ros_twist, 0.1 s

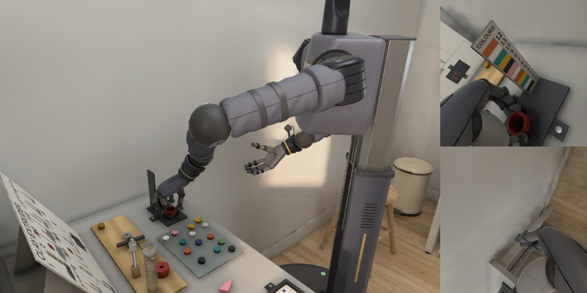R 272 -201 96, 94 32 11, 20 -25 -95, 96, tips 15 -12 123, 21 106 124, 4 106 125, -13 107 122, -28 104 102. L 532 115 34, 1 -1 -100, -96 -26 -1, 31, tips 15 -23 124, 23 -69 125, 6 -69 125, -10 -43 56, -22 -42 51. Base. Camera 279 1027 638, 9 -92 -38, -100 -10 0

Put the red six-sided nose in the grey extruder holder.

right_twist: {linear: {x: 0.000, y: 0.000, z: 0.000}, angular: {x: 0.00, y: 0.00, z: 0.00}}
right_gripper: {position: 0.096}
right_thumb: {thumb_x: 0.000, thumb_y: 0.000, thumb_z: 0.000}
right_index: {index_x: 0.000, index_y: 0.000, index_z: 0.000}
right_middle: {middle_x: 0.000, middle_y: 0.000, middle_z: 0.000}
right_ring: {ring_x: 0.000, ring_y: 0.000, ring_z: 0.000}
right_little: {little_x: 0.000, little_y: 0.000, little_z: 0.000}
left_twist: {linear: {x: 0.000, y: 0.000, z: 0.000}, angular: {x: 0.00, y: 0.00, z: 0.00}}
left_gripper: {position: 0.034}
left_thumb: {thumb_x: -0.013, thumb_y: 0.131, thumb_z: 0.026}
left_index: {index_x: 0.006, index_y: -0.082, index_z: 0.015}
left_middle: {middle_x: 0.002, middle_y: -0.076, middle_z: 0.020}
left_ring: {ring_x: 0.000, ring_y: 0.000, ring_z: 0.000}
left_little: {little_x: 0.000, little_y: 0.000, little_z: 0.000}
cmd_vel: {linear: {x: 0.000, y: 0.000}, angular: {z: 0.00}}
